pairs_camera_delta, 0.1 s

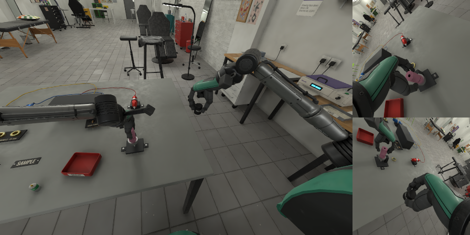R 87 -38 491, -4 74 67, -81 -41 41, 23, tips 15 27 124, 25 64 125, 6 66 125, -10 43 56, -22 42 51. L -187 60 515, -5 75 66, 23 65 -73, 35, tips 15 -22 124, 24 -72 125, 6 -73 125, -10 -41 60, -22 -40 54. Base. Head -20 34. Camera 1291, 5 -74 -67

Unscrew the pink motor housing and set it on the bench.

R: position x=+0 y=+0 z=+0 grip=-15 thumb thumb_x=+1 thumb_y=+13 thumb_z=-3 index index_x=-1 index_y=-6 index_z=-2 middle middle_x=+0 middle_y=-7 middle_z=-3 ring ring_x=+0 ring_y=+0 ring_z=+0 little little_x=+0 little_y=+0 little_z=+0 | L: position x=-1 y=+0 z=+0 rotation rx=-1.2 ry=+19.7 rz=+17.0 grip=+1 thumb thumb_x=+0 thumb_y=+1 thumb_z=+1 index index_x=+0 index_y=+0 index_z=+0 middle middle_x=+0 middle_y=+0 middle_z=+0 ring ring_x=+0 ring_y=+1 ring_z=+3 little little_x=+1 little_y=+0 little_z=+4 | base forward=+0 left=+0 turn_left=+0.0
